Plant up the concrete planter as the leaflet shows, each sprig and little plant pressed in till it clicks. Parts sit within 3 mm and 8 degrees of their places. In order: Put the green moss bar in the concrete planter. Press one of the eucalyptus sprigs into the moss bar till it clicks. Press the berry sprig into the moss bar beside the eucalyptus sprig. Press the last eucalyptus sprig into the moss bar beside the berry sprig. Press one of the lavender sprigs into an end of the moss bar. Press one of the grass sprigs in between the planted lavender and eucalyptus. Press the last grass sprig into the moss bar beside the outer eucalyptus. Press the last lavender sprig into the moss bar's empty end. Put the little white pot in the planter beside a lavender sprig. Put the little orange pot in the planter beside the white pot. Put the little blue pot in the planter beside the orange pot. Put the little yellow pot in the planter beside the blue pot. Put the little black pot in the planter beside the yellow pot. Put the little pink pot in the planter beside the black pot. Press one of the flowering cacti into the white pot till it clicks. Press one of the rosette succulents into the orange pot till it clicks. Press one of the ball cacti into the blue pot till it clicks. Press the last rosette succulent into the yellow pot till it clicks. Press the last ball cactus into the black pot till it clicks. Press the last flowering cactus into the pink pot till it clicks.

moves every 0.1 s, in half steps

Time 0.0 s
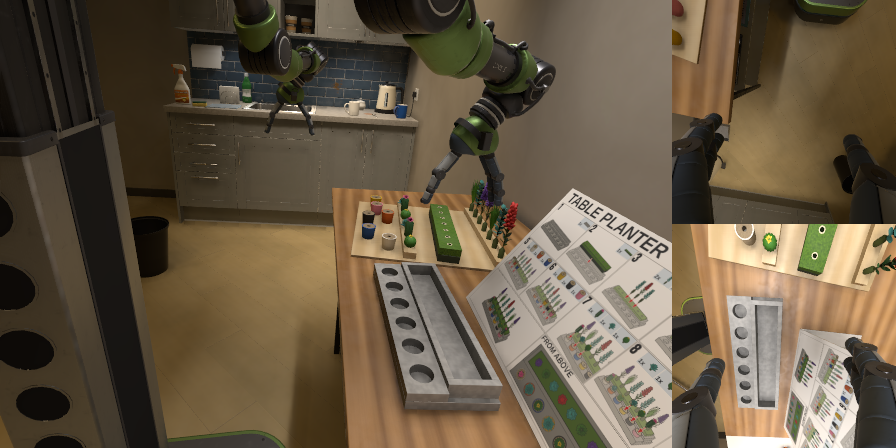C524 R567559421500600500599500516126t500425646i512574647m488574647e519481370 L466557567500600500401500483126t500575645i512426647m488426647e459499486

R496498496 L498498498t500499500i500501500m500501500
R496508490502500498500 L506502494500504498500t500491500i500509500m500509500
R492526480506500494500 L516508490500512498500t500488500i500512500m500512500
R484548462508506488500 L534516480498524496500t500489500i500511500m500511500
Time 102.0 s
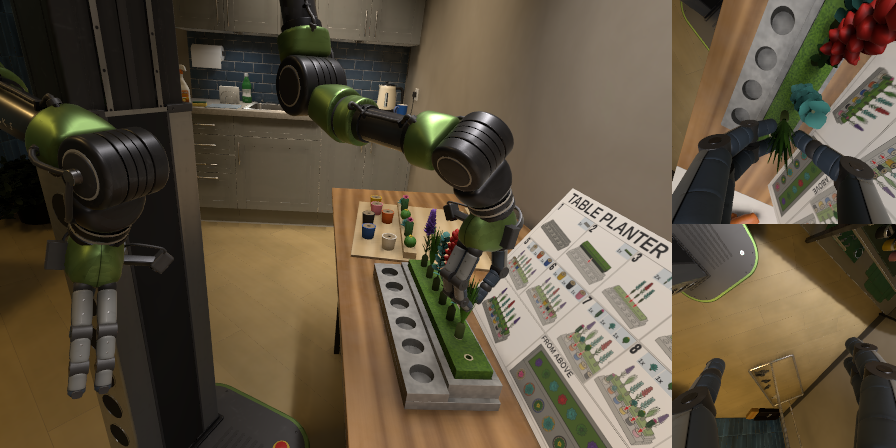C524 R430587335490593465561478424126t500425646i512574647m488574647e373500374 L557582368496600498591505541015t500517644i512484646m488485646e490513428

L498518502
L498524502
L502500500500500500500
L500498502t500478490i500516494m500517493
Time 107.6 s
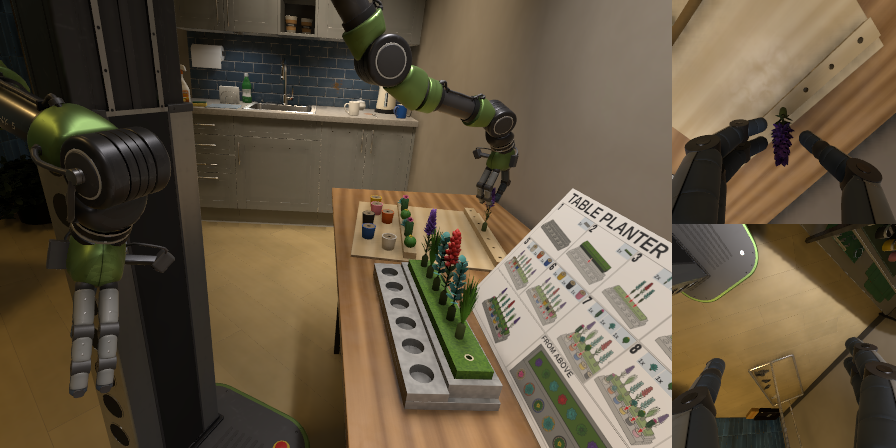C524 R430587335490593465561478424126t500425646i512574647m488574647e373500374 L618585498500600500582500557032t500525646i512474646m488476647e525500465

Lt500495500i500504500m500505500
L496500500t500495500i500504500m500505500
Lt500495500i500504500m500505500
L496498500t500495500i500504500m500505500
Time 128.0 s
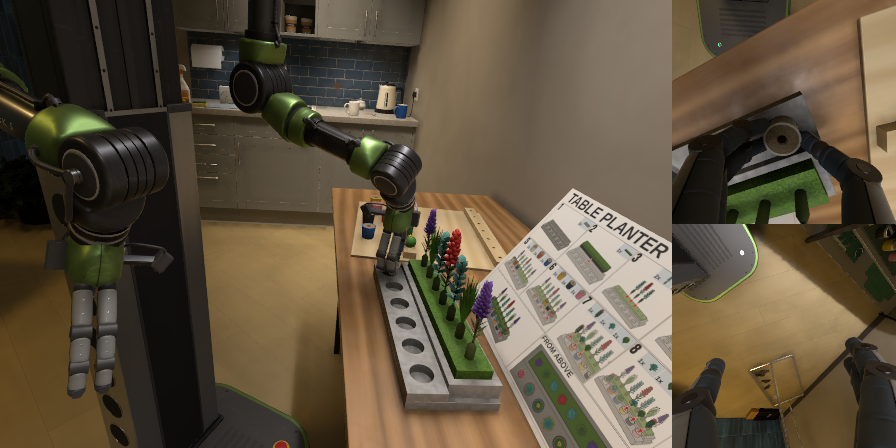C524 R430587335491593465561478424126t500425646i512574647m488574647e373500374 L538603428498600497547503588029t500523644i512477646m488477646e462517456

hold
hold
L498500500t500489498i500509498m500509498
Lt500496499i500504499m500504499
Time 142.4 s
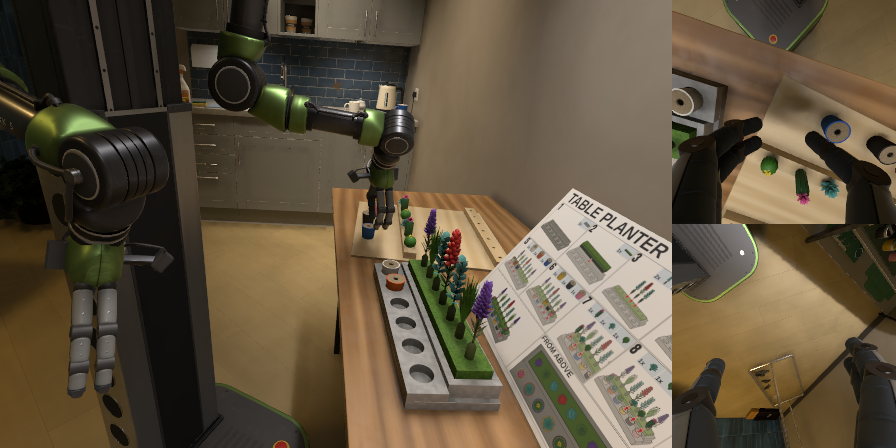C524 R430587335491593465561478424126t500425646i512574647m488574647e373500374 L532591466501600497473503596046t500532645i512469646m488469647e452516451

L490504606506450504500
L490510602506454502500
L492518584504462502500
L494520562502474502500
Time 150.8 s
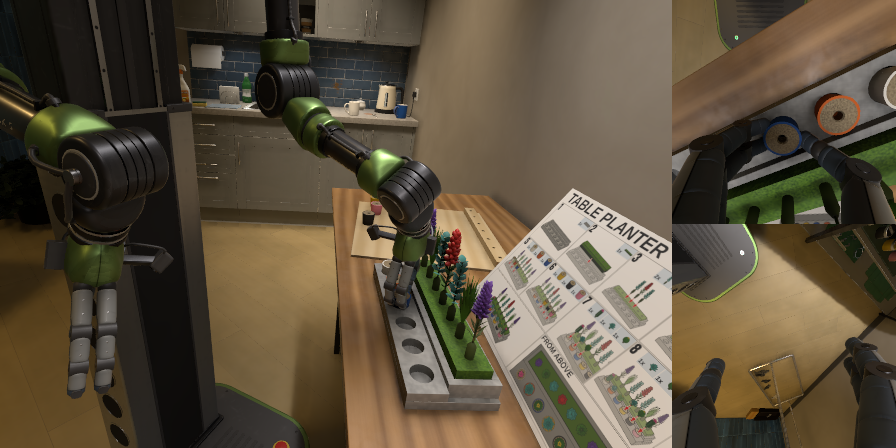C524 R430587335491593465561478424126t500425646i512574647m488574647e373500374 L539603398497600498550503586029t500523645i512477646m488478646e477517444

L500498502
hold
hold
hold
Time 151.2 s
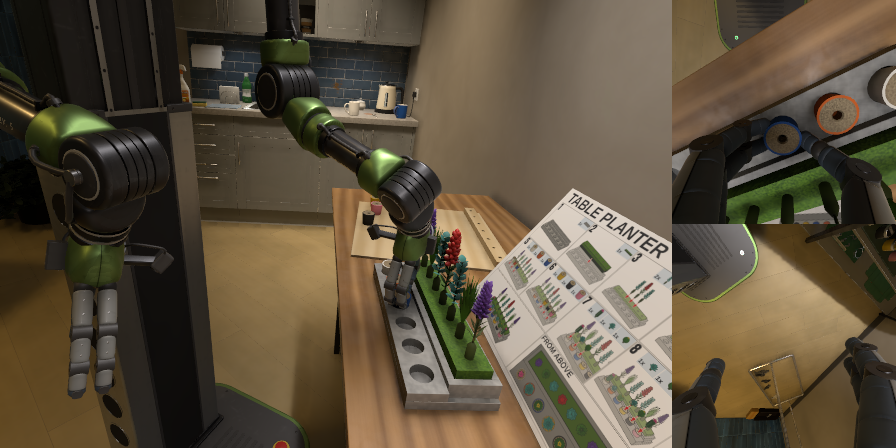C524 R430587335490593465561478424126t500425646i512574647m488574647e373500374 L539603398497600498551504586029t500523645i512477646m488478646e477518444

hold
Lt500488497i500511497m500510498
Lt500495499i500505499m500505499
L500498500t500501500i500499500m500499500
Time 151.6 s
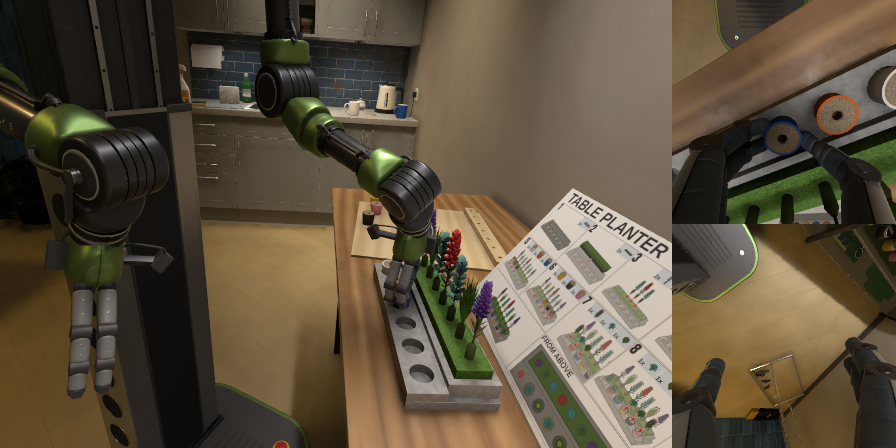C524 R430587335491593465561478424126t500425646i512574647m488574647e373500374 L539603398497600498550504586030t500524645i512477646m488477646e477518444

Lt500502500i500498500m500498500
Lt500503500i500497500m500497500
Lt500503500i500497500m500497500
Lt500505500i500494500m500494500
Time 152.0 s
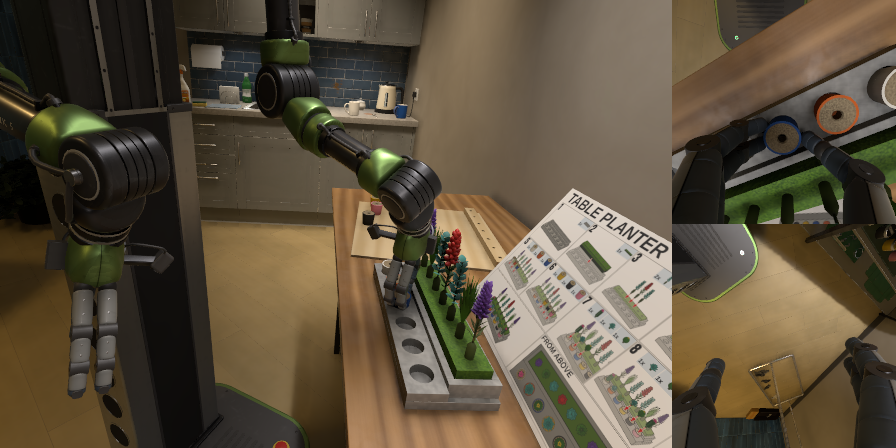C524 R430587335490593465561478424126t500425646i512574647m488574647e373500374 L539603398497600498550504586037t500528645i512473646m488474646e477518444

Lt500505500
hold
Lm500498500
hold
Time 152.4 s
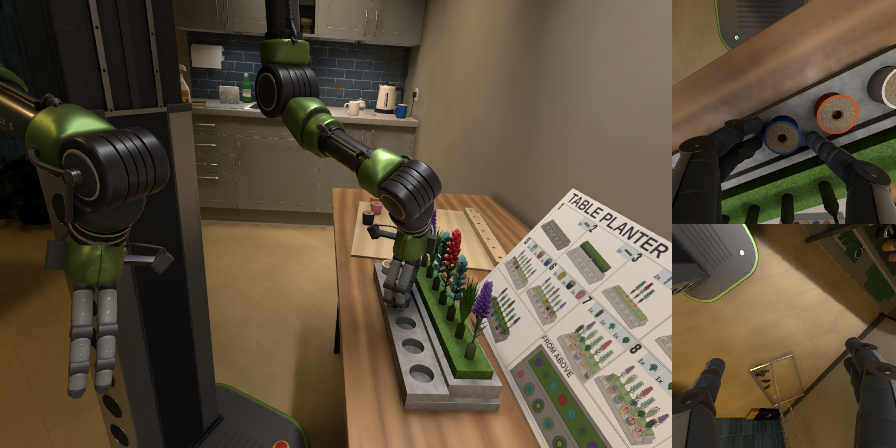C524 R430587335490593465561478424126t500425646i512574647m488574647e373500374 L539603398497600498550504586046t500532645i512469646m488469646e477518444

hold
hold
L498490502t500501500
L498476502
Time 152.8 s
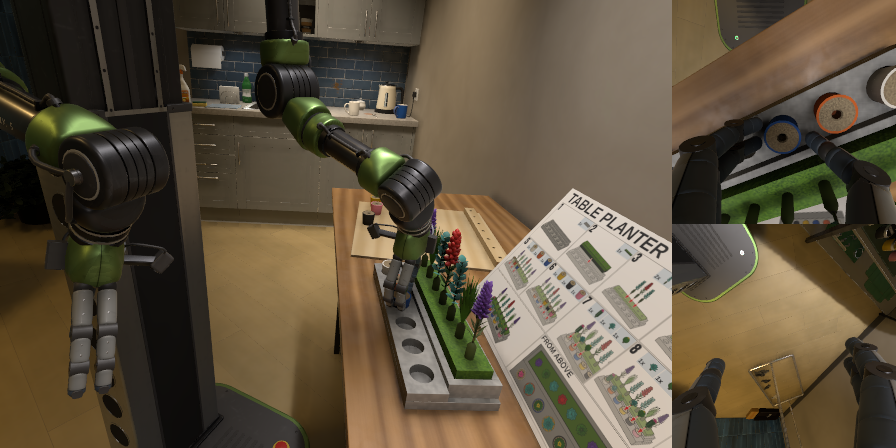C524 R430587335490593465561478424126t500425646i512574647m488574647e373500374 L539602398497600498551504586046t500532645i512469646m488469646e477518444

L498462510
L500450520500496500500
L500446552500490500500
L502448586500480500500
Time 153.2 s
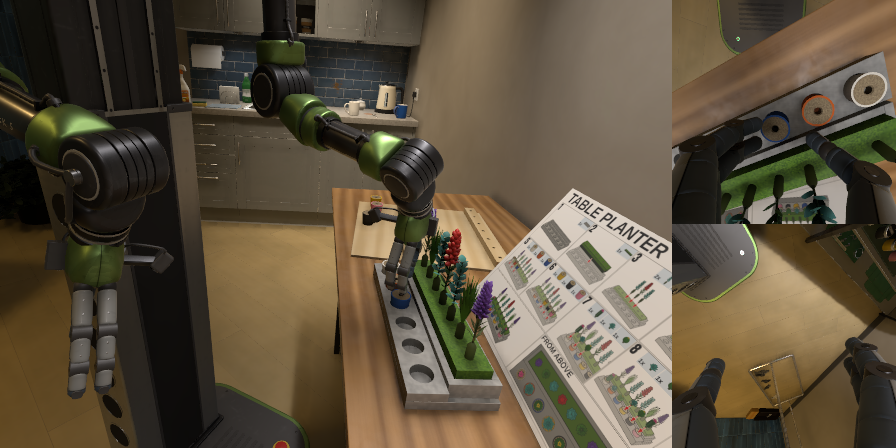C524 R430587335490593466561478424126t500425646i512574647m488574647e373500374 L539594403497600497548504588047t500533645i512469646m488469646e474518448

L502460620502472500500
L503472636502464498500
L503484644504460498500
L503494646504456498500
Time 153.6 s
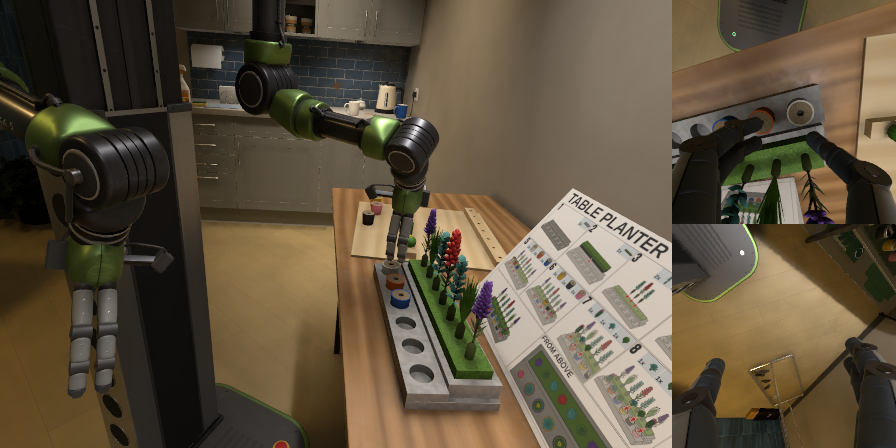C524 R430587335490593465561478424126t500425646i512574647m488574647e373500374 L539590421498600497532503595047t500533645i512469646m488469646e466518455

L503500646504454498500
L503504646504452500500
L503506646504450500500
L503506644504450498500
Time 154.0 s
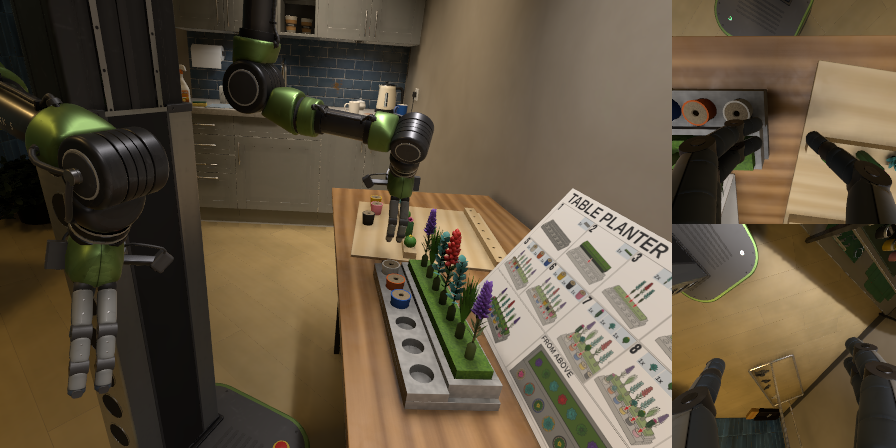C524 R430587335491593465561478424126t500425646i512574647m488574647e373500374 L540590445499600498507502600047t500533645i512469646m488469646e459517454

L503506646504450498500
L503506646504450498500
L503508648504452498500
L503508648504454498500
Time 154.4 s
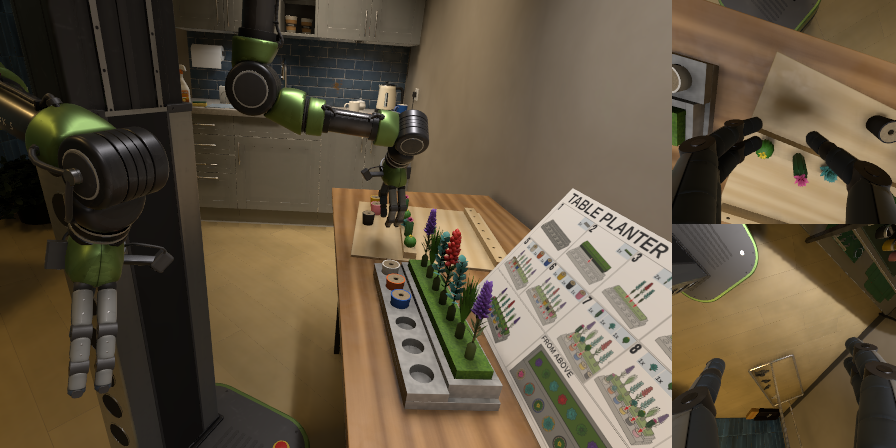C524 R430587335491593465561478424126t500425646i512574647m488574647e373500374 L540591468500600498479502598047t500533645i512469646m488469646e460517450

L505506650504456500500
L505506650504458500500
L505506650504462500500
L505506650502466500500
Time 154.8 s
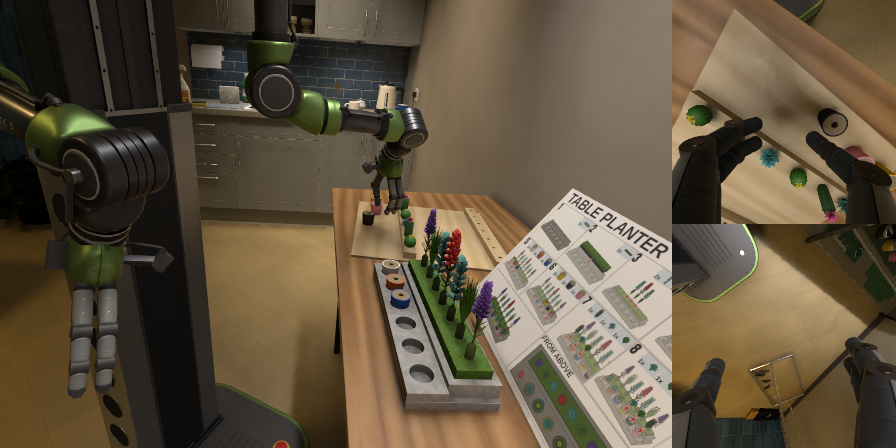C524 R430587335491593465561478424126t500425646i512574647m488574647e373500374 L541592492501600499456501590047t500533645i512469646m488469646e469518449

L505506650502470500500
L505506650502474500500
L505506650502476500500
L505504650502480500500
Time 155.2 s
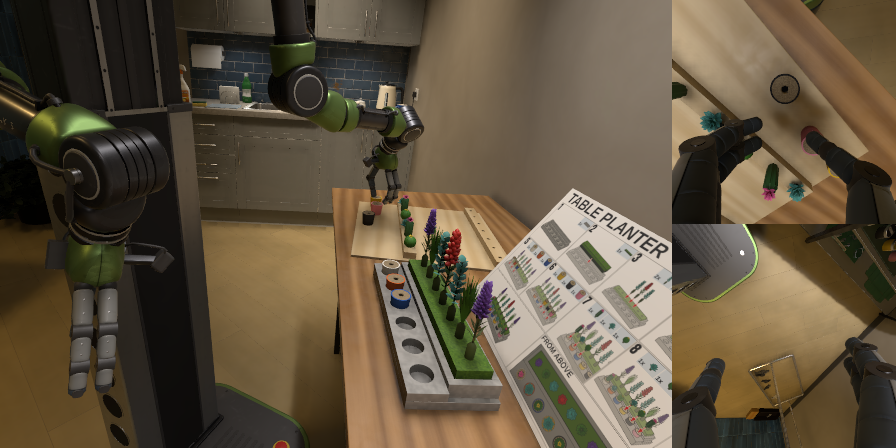C524 R430587335491593465561478424126t500425646i512574647m488574647e373500374 L542594519501600499441502581047t500533645i512469646m488469646e481517456

L503504648502482502500
L503504644502484502500
L502502624502488500500
L502500598502492500500
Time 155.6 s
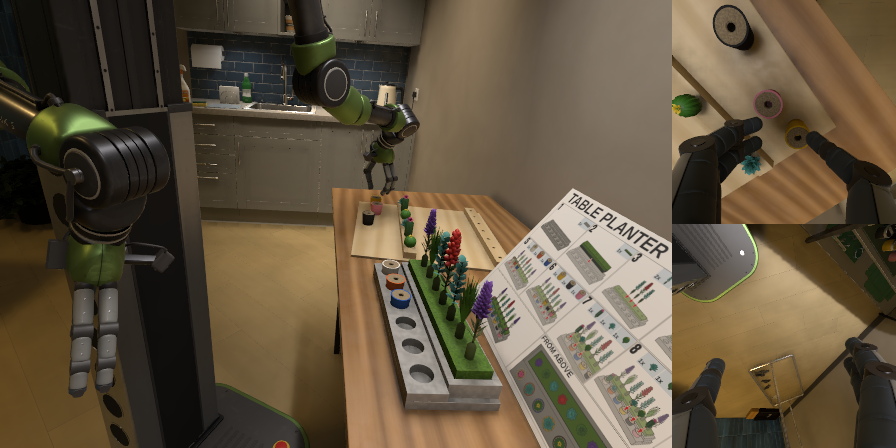C524 R430587335490593465561478424126t500425646i512574647m488574647e373500374 L542595542501600499435501576047t500533645i512469646m488469646e493513470

L500500564
L500498534
L498498512502498500500
hold
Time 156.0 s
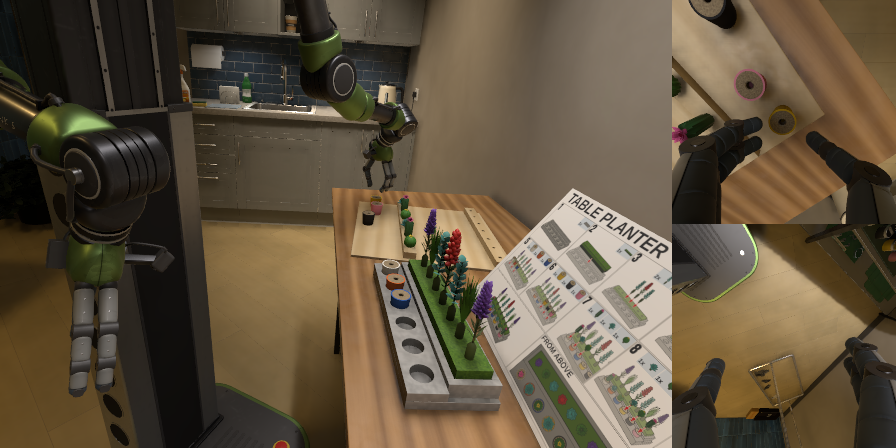C524 R430587335490593465561478424126t500425646i512574647m488574647e373500374 L542595548500600499434501575047t500533645i512469646m488469646e497511476

hold
hold
L500520498
L500540496
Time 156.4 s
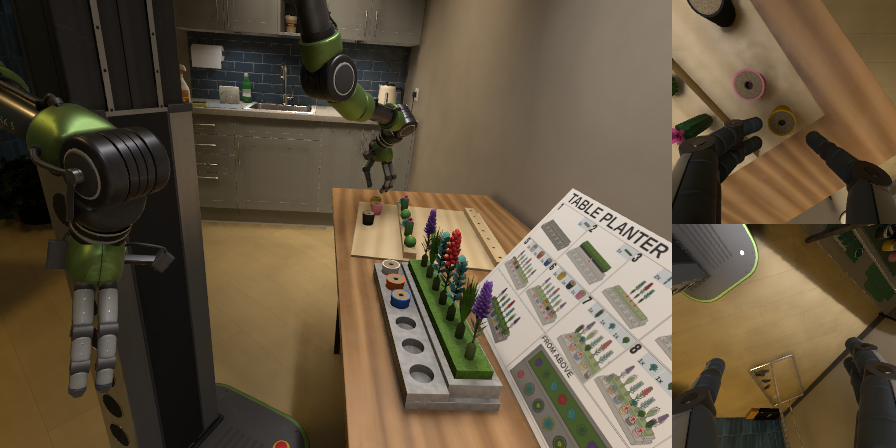C524 R430587335490593465561478424126t500425646i512574647m488574647e373500374 L542597548500600500433501575047t500533645i512469646m488469646e497511477

L500554494502500500500
L502554496
L500538496
hold
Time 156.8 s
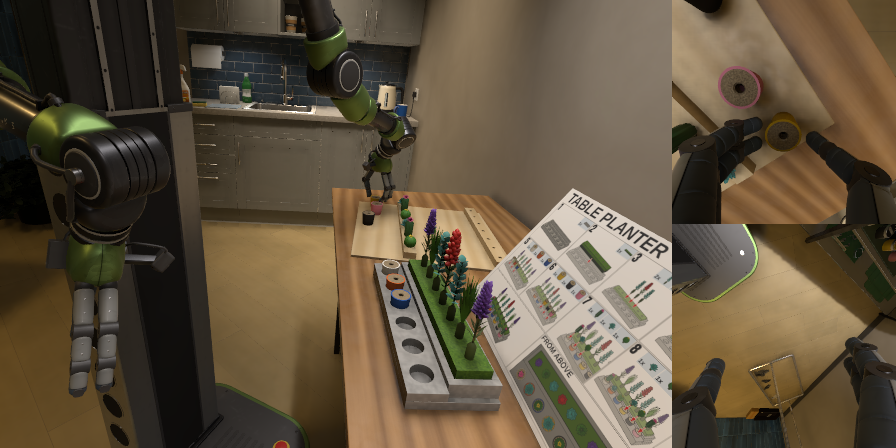C524 R430587335490593465561478424126t500425646i512574647m488574647e373500374 L543605548500600500433500575047t500533645i512469646m488469646e500509479

hold
hold
hold
hold
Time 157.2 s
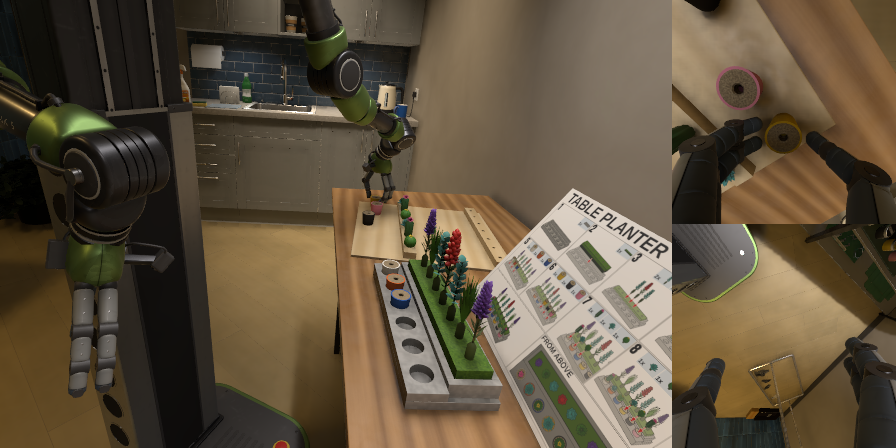C524 R430587335490593465561478424126t500425646i512574647m488574647e373500374 L542605547500600500433500575047t500533645i512469646m488469646e501508480

hold
Lt500496500i500505500m500504500
hold
Lt500496500m500504500
